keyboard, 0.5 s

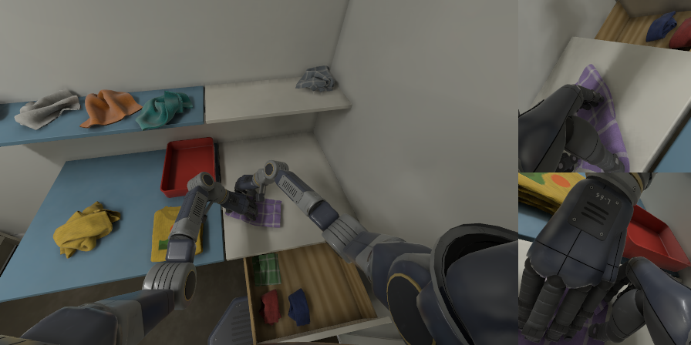R -65 736 431, -5 100 -4, -96 -3 28, 38, tips 10 4 124, 21 57 125, 4 57 125, -12 50 118, -28 76 109. L -79 746 356, 4 99 13, -98 1 21, 96, tips 11 8 124, 21 -106 124, 4 -106 125, -12 -107 122, -28 -104 102. Base. Head -10 52. Camera 1519, 0 79 61, 100 0 0

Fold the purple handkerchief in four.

R> a1 f7 L> x1
